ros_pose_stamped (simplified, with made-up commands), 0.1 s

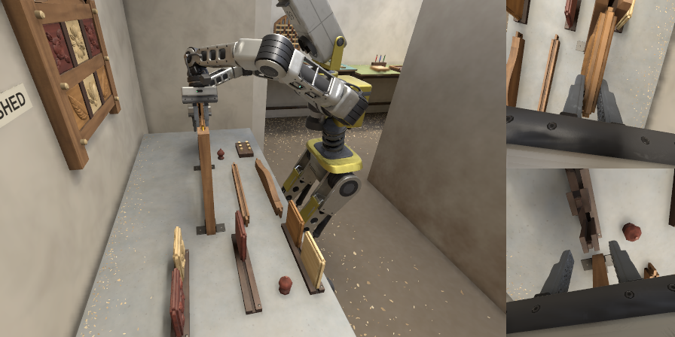R 499 -335 162, 0 0 -100, -100 0 0, 50. L 498 110 361, 0 38 -92, 100 1 0, 18. Base. Camera 508 930 695, -19 -83 -53, -98 21 3
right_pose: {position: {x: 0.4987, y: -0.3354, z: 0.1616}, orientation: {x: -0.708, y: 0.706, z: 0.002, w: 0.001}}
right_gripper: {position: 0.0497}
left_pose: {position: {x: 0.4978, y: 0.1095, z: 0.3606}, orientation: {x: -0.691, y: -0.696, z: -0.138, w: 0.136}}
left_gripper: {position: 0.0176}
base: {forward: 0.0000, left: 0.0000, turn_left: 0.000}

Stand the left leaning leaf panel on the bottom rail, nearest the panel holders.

right_pose: {position: {x: 0.4983, y: -0.3355, z: 0.1613}, orientation: {x: -0.708, y: 0.706, z: 0.002, w: 0.001}}
left_pose: {position: {x: 0.4978, y: 0.1095, z: 0.3096}, orientation: {x: -0.691, y: -0.696, z: -0.137, w: 0.137}}
left_gripper: {position: 0.0000}
base: {forward: -0.0001, left: 0.0000, turn_left: 0.000}
